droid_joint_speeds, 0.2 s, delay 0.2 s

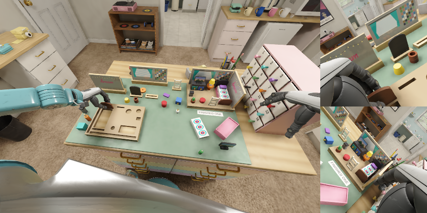R joints 94 85 -84 133 -107 61 -147, 416 -300 197, 0 0 -100, 94 34 0, 96, tips 15 -12 123, 21 106 124, 4 106 125. L joints 100 92 -124 125 36 -31 74, 411 367 58, 8 -25 -96, -99 -13 -5, 12, tips 14 -33 124, 24 -59 125, 6 -60 125. Torso joints 319. Base. Head 14 54. Camera 135 18 525, 57 14 -81, 24 -97 0

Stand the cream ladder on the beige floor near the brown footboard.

[0.00, 0.00, 0.00, 0.00, 0.00, 0.00, 0.00, 0.00, 0.000, 0.000, 0.000, 0.000, 0.000, 0.000, 0.000, 0.000, 0.000, 0.02, 0.04, 0.05, 0.03, 0.10, -0.04, -0.10, 0.84, 0.000, 0.000, 0.000, 0.000, 0.000, 0.000, 0.000, 0.000, 0.000, 0.000, 0.000, 0.000, 0.00, 0.00, 0.00]
